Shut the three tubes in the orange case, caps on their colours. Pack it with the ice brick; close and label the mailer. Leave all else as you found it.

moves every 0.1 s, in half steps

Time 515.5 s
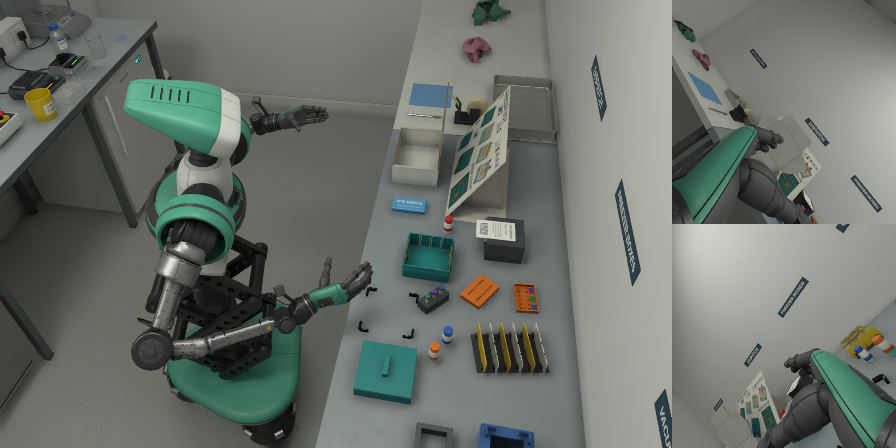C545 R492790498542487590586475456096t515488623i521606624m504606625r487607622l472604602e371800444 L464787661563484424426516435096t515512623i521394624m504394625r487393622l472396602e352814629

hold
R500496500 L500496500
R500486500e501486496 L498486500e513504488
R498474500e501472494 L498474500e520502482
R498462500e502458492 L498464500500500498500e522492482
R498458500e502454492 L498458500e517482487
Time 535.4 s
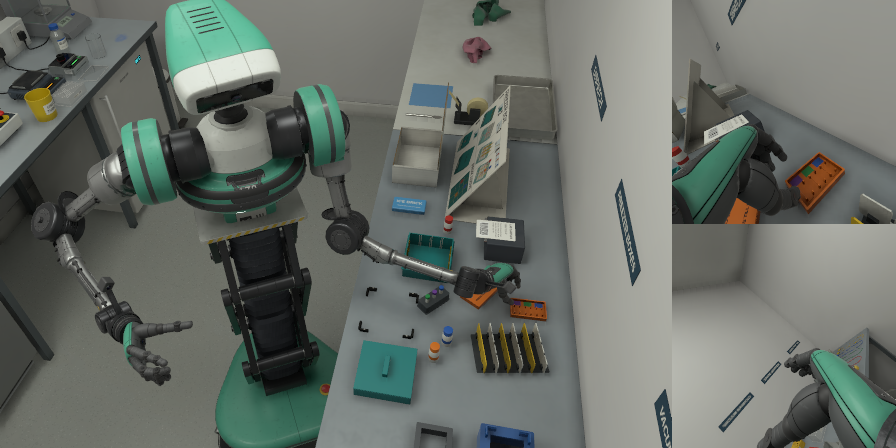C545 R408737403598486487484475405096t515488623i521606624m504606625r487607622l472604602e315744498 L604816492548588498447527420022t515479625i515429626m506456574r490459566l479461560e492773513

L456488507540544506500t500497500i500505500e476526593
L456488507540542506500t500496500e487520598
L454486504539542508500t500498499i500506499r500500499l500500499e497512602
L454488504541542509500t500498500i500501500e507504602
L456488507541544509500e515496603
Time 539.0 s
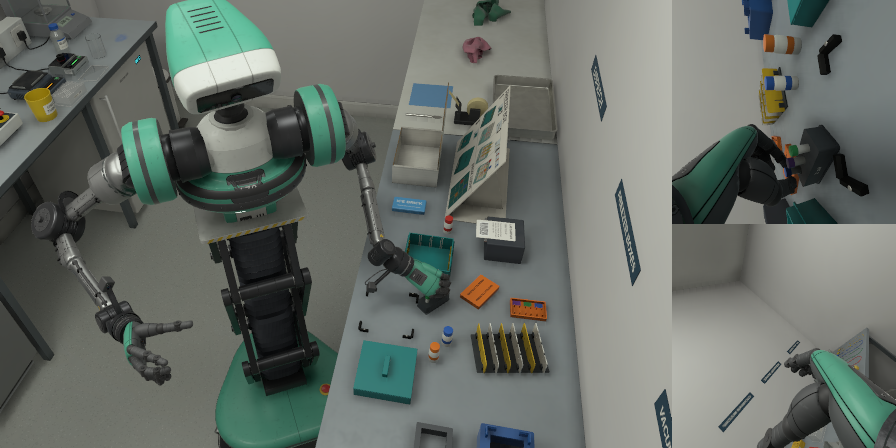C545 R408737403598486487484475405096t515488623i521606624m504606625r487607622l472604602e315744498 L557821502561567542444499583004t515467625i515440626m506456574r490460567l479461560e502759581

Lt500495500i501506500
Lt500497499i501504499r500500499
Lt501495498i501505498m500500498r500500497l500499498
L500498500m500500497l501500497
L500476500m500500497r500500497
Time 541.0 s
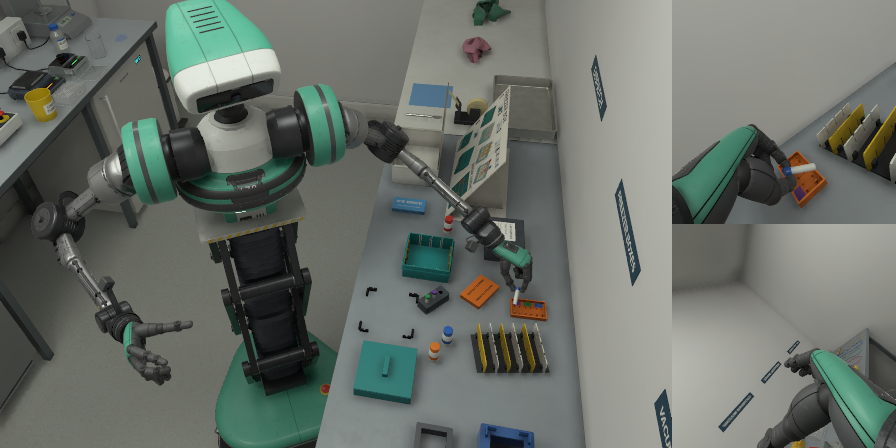C545 R408737403598486487484475405096t515488623i521606624m504606625r487607622l472604602e315744498 L610817495514592464413529541002t515466624i516442626m506456568r490459561l479460555e526748576

L579528496457486519500
L567522500466488515500e581446427
L561516503473490513500e551480423
L540510502481492510500
L520502502491496504500
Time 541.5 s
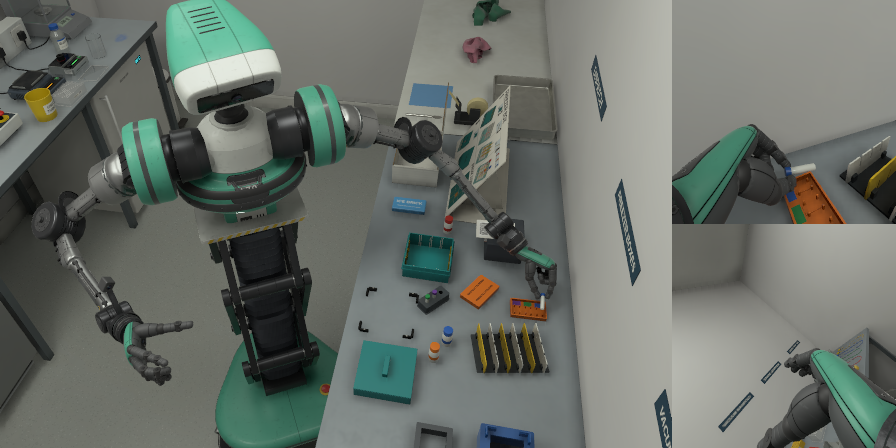C545 R408737403598487487484475405096t515488623i521606624m504606625r487607622l472604602e315744498 L626821493507579439406526523002t515466624i516442626m506456568r490459561l479460555e543738560

hold
hold
hold
L496518501502494500500
L494534501504488499500
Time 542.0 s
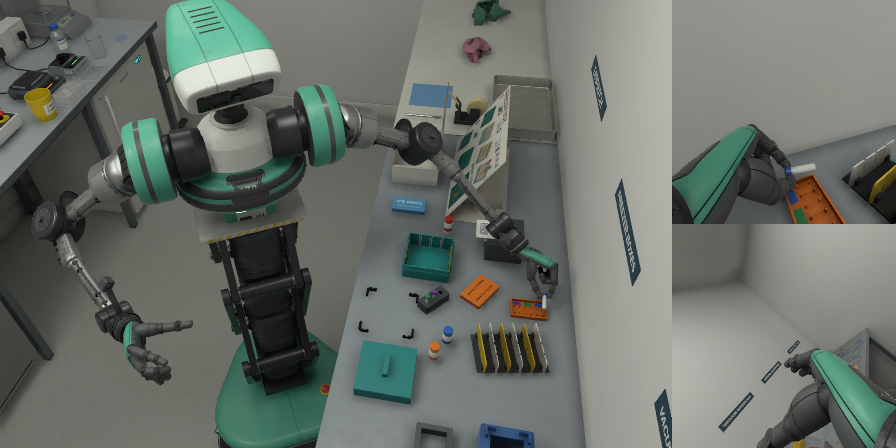C545 R408737403598486487484475405096t515488623i521606624m504606625r487607622l472604602e315744498 L626822494507578438406526522002t515466624i516442626m506456568r490459561l479460555e543739559

L490544500504486499500
L492540500502486498500
L494528501
L498512502502496498500
L498508502
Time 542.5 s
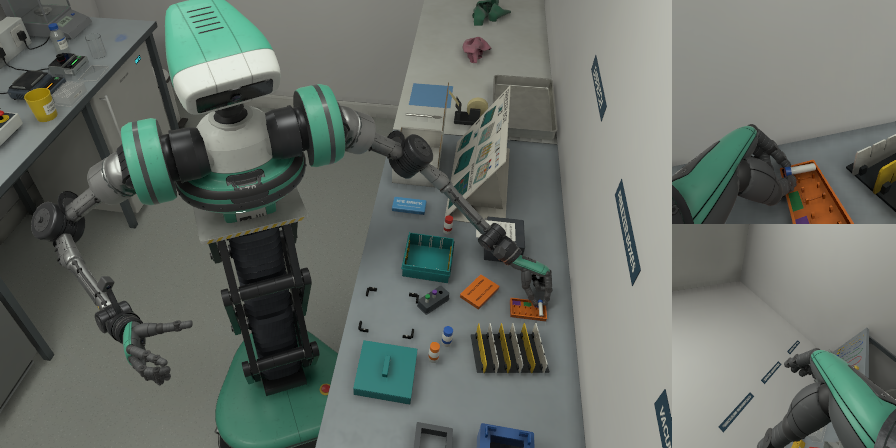C545 R408737403598486487484475405096t515488623i521606624m504606625r487607622l472604602e315744498 L625829493514580441405527514002t516466624i516442626m506456568r490459561l479460555e538748557

hold
hold
Lt501498499i500502499
Lt500499500i500499500
Lt500501500
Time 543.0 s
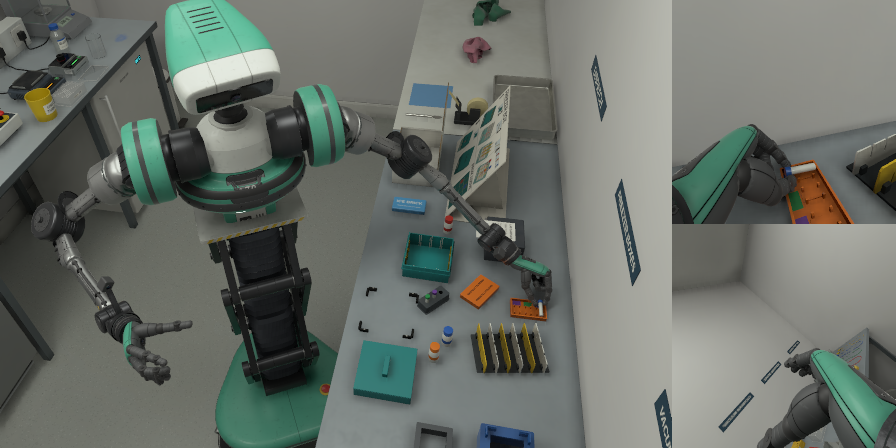C545 R408737403598486487484475405096t515488623i521606624m504606625r487607622l472604602e315744498 L625829493515580441405527514002t516466624i517441626m506456568r490459561l479460555e537748558

Lt500502500i500498500
Lt500502500i500497500
Lt500502500
Li499497500
Lt499503500
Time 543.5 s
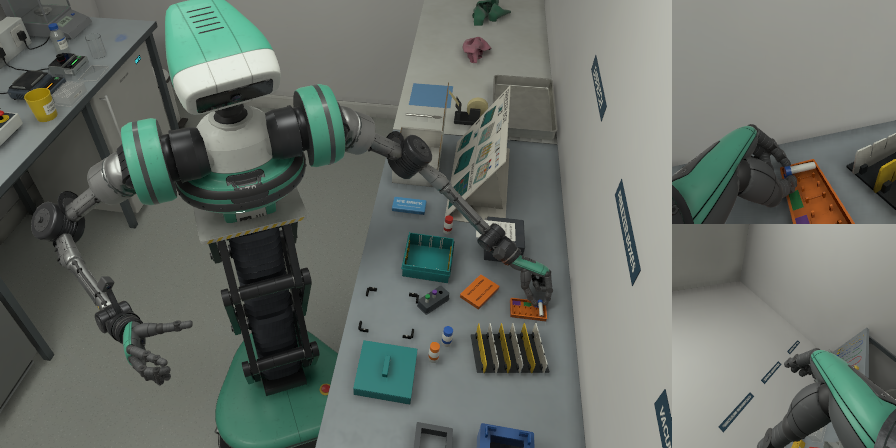C545 R408737403598486487484475405096t515488623i521606624m504606625r487607622l472604602e315744498 L625830494515580442405527514004t516467624i517440625m506456568r490459561l479460555e537748558

L497494503i499497501
L497470505t498504501i500500501
L482456500506504499500
L459452499518508494500t500499500i500501499m500500502r500500502l500500501
L440458502527512487500t500498500i499501499m500501503r500501503l500500502
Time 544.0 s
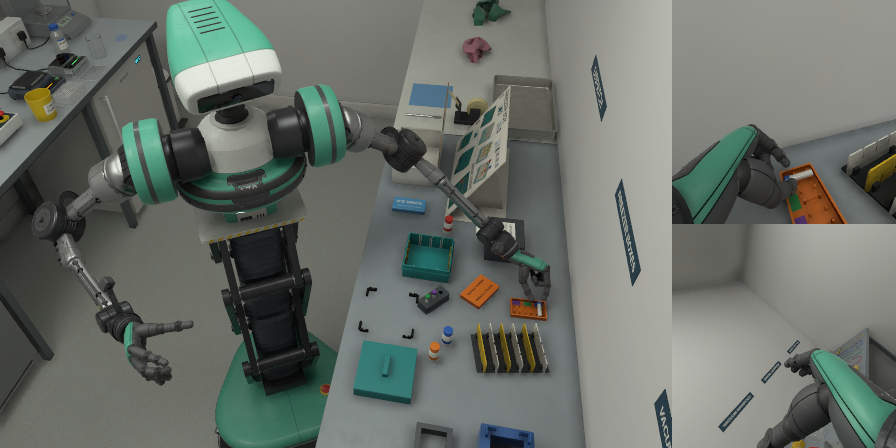C545 R409737403598487487484475405096t515488623i521606624m504606625r487607622l472604602e315744498 L622824494514582444405527516008t515470625i516438626m506456568r490459561l479460555e532749567

L427462505538514484500m500500505
L416470500545516481500m500501503r500501503l500500502
L410476499547516479500m500500502r500500502
L409478497547518479500m500500502r500500502
L407478496549520480500l501500501
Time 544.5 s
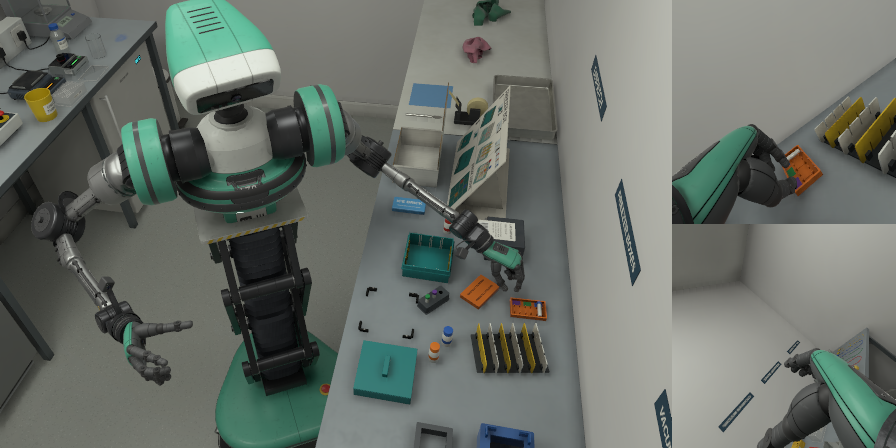C545 R408737403598486487484475405096t515488623i521606624m504606625r487607622l472604602e315744498 L601816496524594477414531541006t515468625i515438625m507457573r490460565l478460558e509761575

L403480496549520480500
L401480493549518480500e460498522
L403480494549518480500l500501501
L403482494549520480500
L401486493549520482500
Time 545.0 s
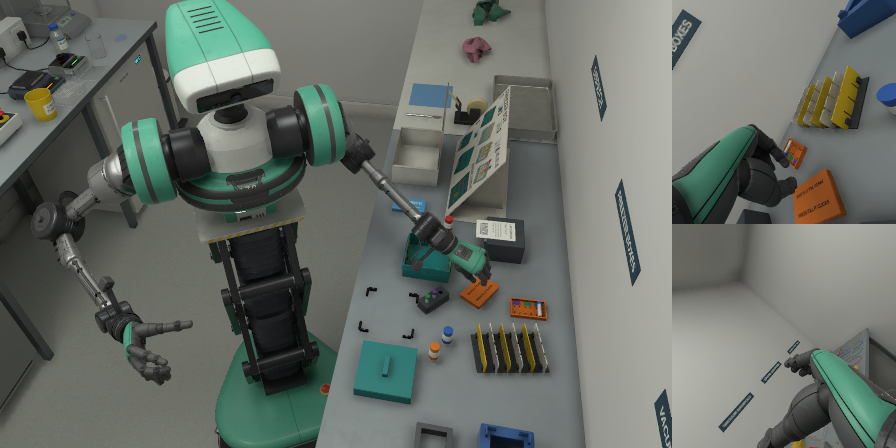C545 R408737403598486487484475405096t515488623i521606624m504606625r487607622l472604602e315744498 L580810498539592510426525563006t515468625i515438625m507457574r490460566l479461559e499761581

L401486493549518482500
L401486495549518482500
L403486496549518480500e498500502
L409488497547518481500
L439492497531512488500
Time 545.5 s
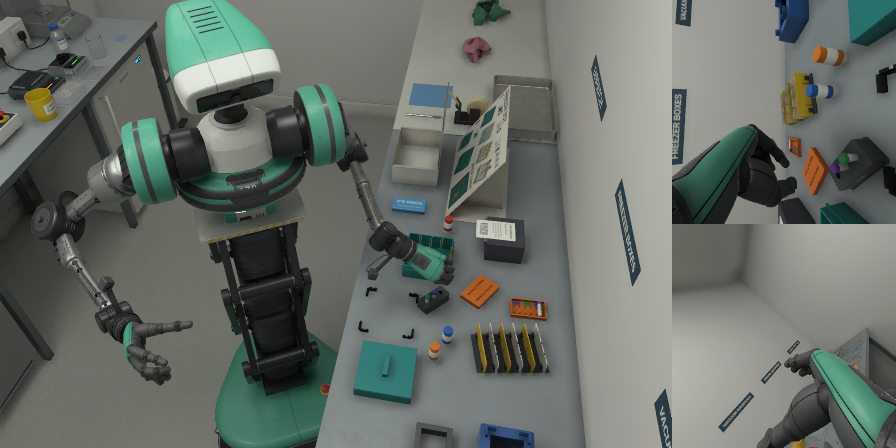C545 R408737403598486487484475405096t515488623i521606624m504606625r487607622l472604602e315744498 L555804498559570540441504581006t515468625i515438625m507457574r490460566l478461560e496761582

hold
L495502497
hold
hold
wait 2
L498502498
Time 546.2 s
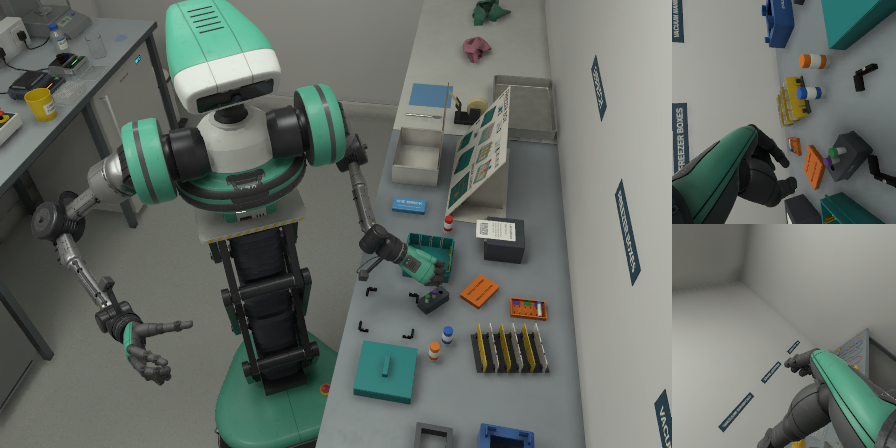C545 R408737403598486487484475405096t515488623i521606624m504606625r487607622l472604602e315744498 L551804498561567542443500582006t515468625i515438625m507457574r490460566l478461560e496761581

hold
hold
hold
L500540500t500504500i500496500
L500578500
